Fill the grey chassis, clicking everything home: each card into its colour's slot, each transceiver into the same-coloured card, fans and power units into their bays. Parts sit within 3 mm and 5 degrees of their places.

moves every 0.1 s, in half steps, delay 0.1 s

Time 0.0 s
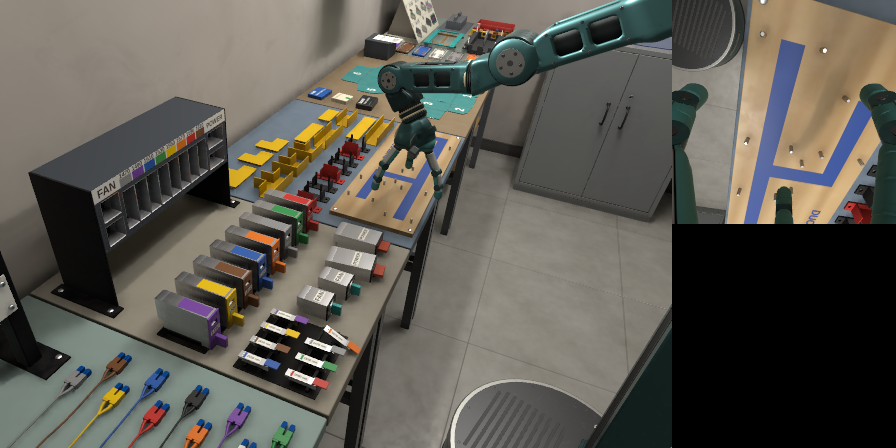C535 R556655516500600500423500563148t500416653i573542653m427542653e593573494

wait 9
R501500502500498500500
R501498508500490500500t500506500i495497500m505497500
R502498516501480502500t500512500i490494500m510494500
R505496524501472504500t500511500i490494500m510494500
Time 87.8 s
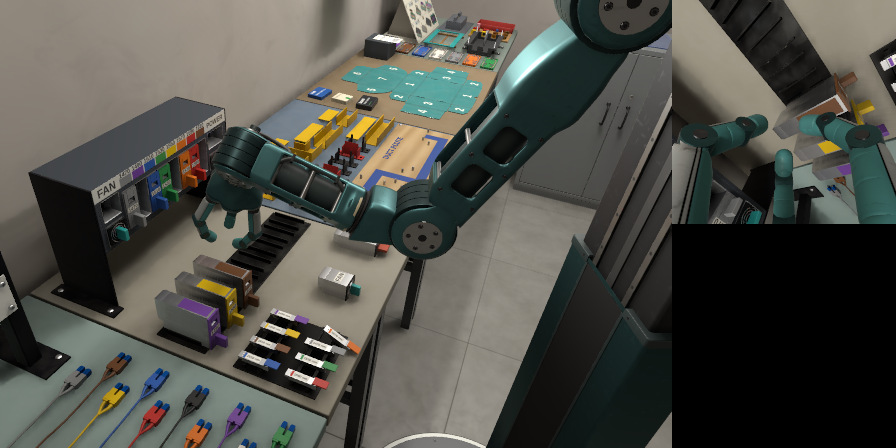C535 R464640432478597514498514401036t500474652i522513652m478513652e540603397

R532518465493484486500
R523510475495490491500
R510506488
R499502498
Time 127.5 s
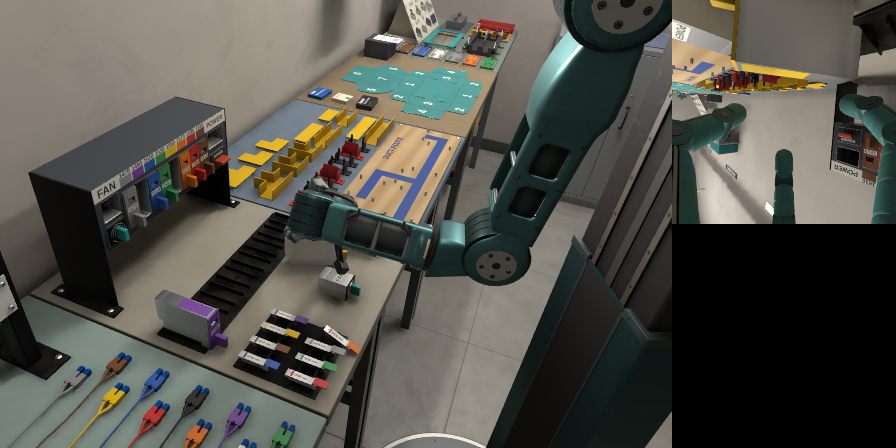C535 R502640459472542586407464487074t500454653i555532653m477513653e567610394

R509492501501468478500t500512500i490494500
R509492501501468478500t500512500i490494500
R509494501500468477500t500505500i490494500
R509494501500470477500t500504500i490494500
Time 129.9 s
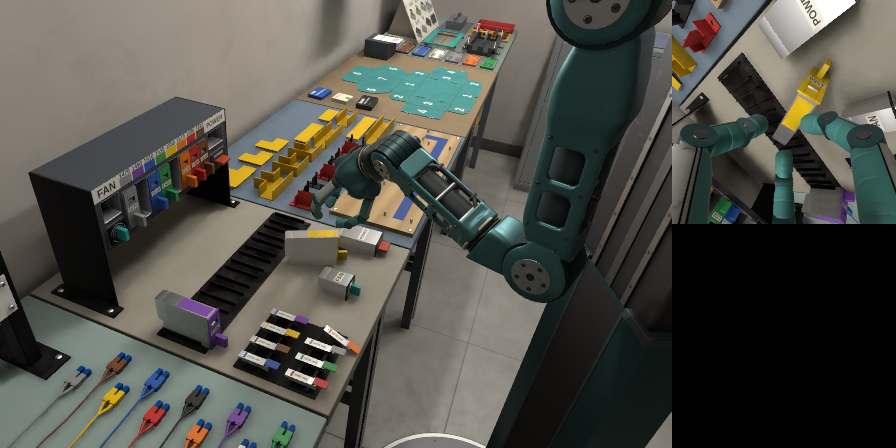C535 R509642458461590519502522402037t500474652i523513653m477513652e580610387

R504506500500468477500
R504506500500468477500
R503506501500468477500
R503506501501468478500
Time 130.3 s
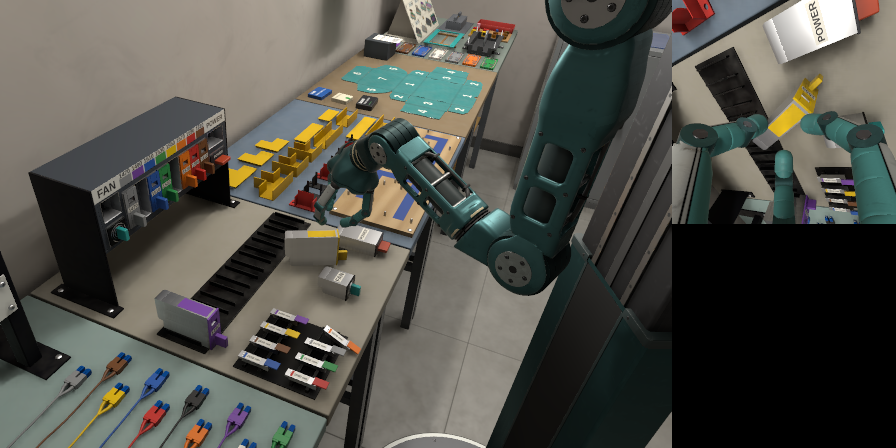C535 R510644458473596511528519406037t500474652i523513653m477513652e576610391

R503506501499470479500
R503506501499476481500
R502504499500482487500
R502502499500490494500
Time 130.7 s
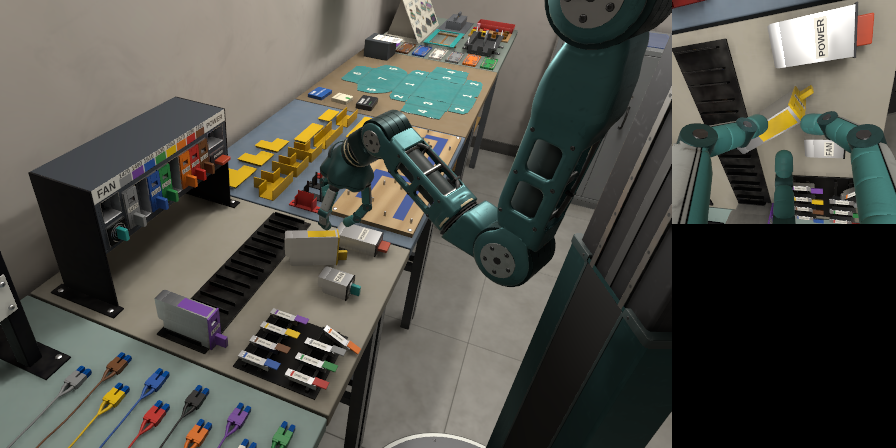C535 R511645458486599506550513414037t500474652i523513653m477513652e572610395

R502500499499496498500
hold
hold
R498510501492502503500
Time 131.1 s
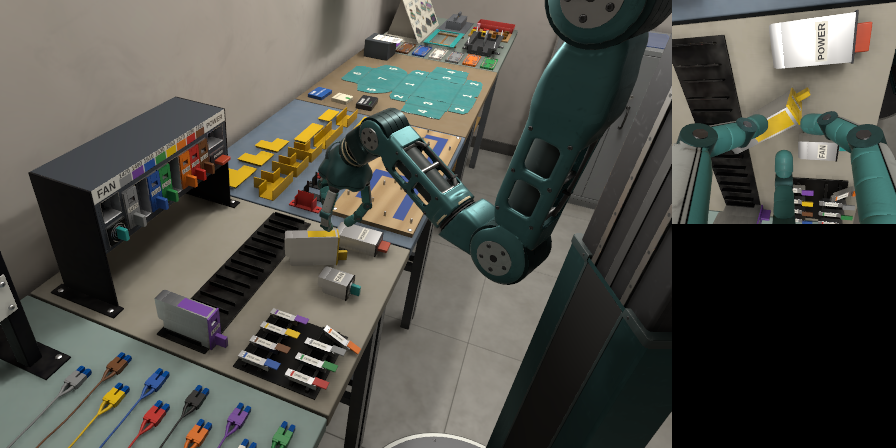C535 R512645458488599505555511417037t500474652i523513653m477513652e572610395

R499522503485502506500
R499532503
R501538502496500501500
R501538497
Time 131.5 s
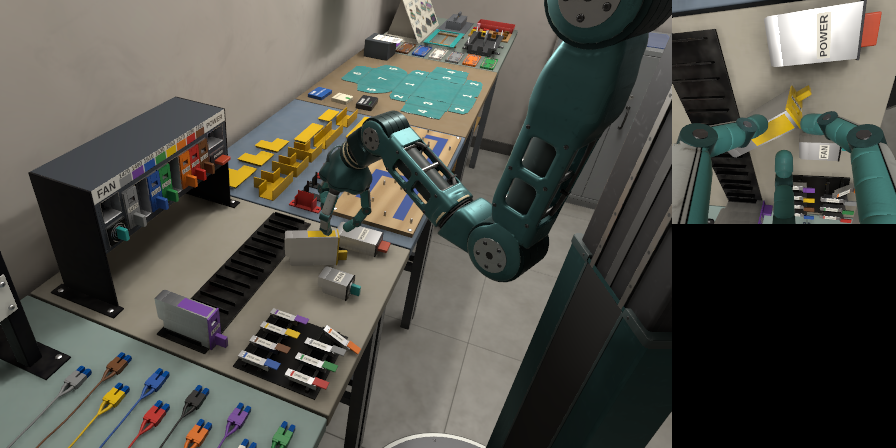C535 R511649458486599499554506416037t500474652i523513653m477513652e571610396

R500532500500500500500
R500518500
R500506500
hold
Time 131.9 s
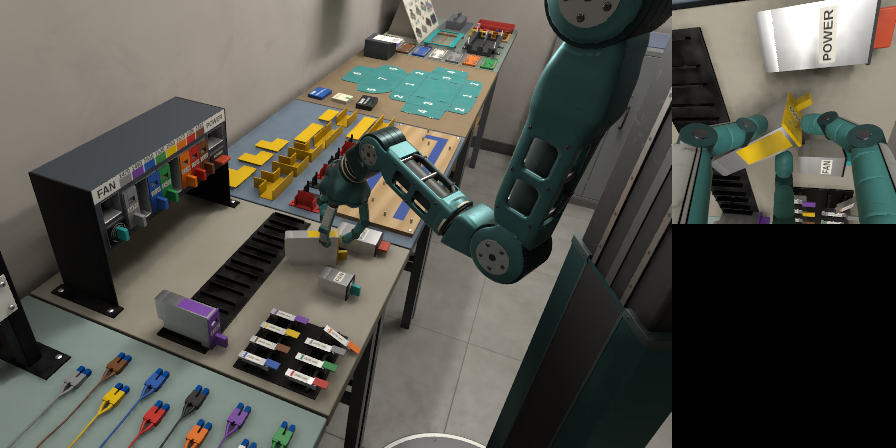C535 R511656458486599498554506416037t500474652i523513653m477513652e572610395

R500500500
Rt500502500i497498499m502499500
Rt500504500i495497499m503498500
Rt500504500i495497500m504498500
Rt500504500m504498500
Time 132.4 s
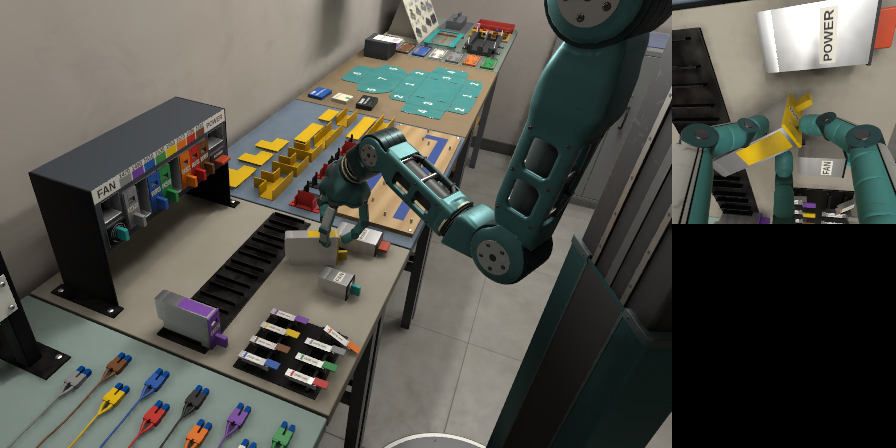C535 R511656458486599498554506416032t500476652i521512652m479512652e572610395

Rt500499500i496498500m504498500
Rt500499500i496498500m499500500
Ri496497500
Rt500511496i489494494m512493494
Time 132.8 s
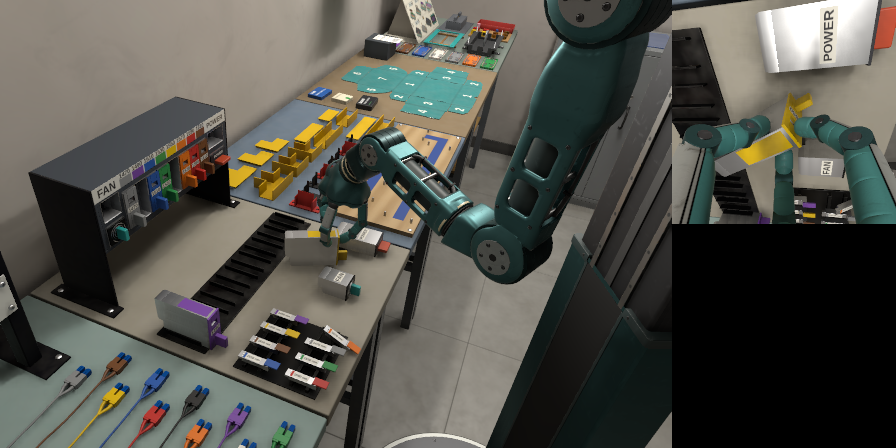C535 R511656458486599498554506416028t500476653i517510653m481511653e572610395

Rt500519492i480489487m522487488
hold
R500496500t500518491i481489487m522487487
R498474501t500518491
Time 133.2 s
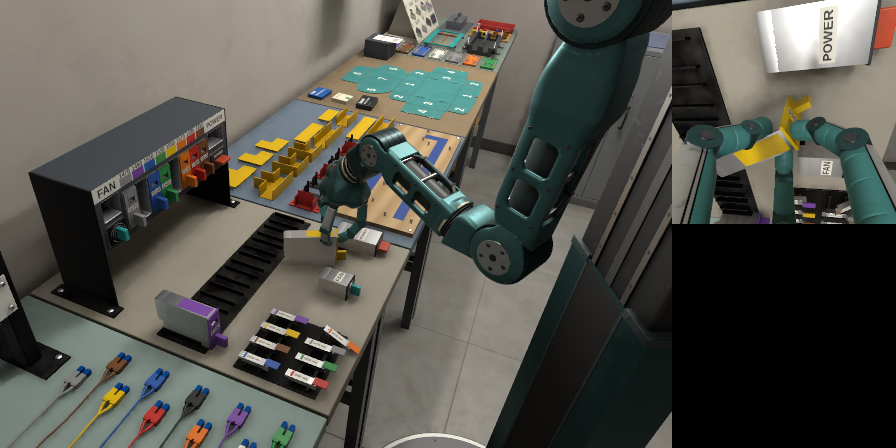C535 R511656458486599498554506416021t500479652i513508651m483510651e572610395

R493448498500502500500i482489488
R472430493501508502500t500519491i481489488m524486486
R450426486501516502500
R429432481501522502500t500522488i478487485m526485482
